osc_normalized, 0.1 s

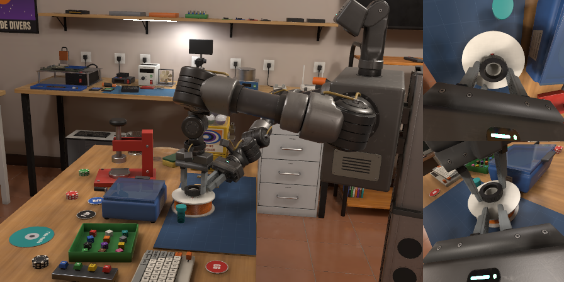R 505 39 68, 39 82 -42, 90 -43 0, 20. L 533 96 77, 0 1 -100, 100 -3 0, 57. Camera -10 1337 643, 35 -89 -29, -93 -37 3

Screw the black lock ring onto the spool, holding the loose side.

[0.000, 0.000, 0.000, 0.000, 0.000, 0.000, 0.64, 0.000, 0.000, 0.000, -0.001, 0.000, -0.323, 0.14]
